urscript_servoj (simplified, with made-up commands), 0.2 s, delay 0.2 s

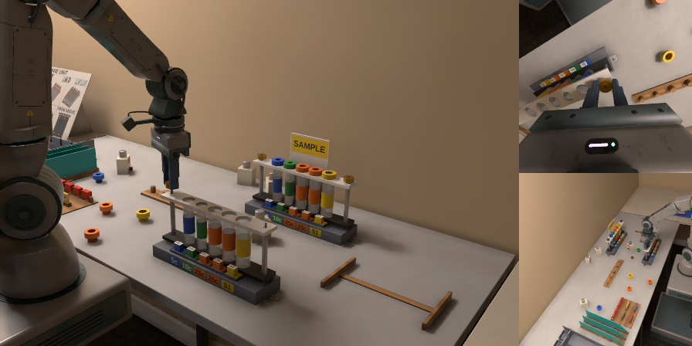R joints 35 1 32 132 0 47 -161, 383 -20 177, 0 0 -100, 38 93 0, 23. Torso joints 541. Base. Camera -361 -819 582, 76 56 -33, 60 -80 2
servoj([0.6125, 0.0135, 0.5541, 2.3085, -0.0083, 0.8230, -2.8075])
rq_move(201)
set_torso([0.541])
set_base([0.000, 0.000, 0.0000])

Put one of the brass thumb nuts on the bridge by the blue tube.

servoj([0.6093, 0.0265, 0.5545, 2.3177, -0.0180, 0.8024, -2.7968])
rq_move(222)
set_base([0.000, 0.000, 0.0002])
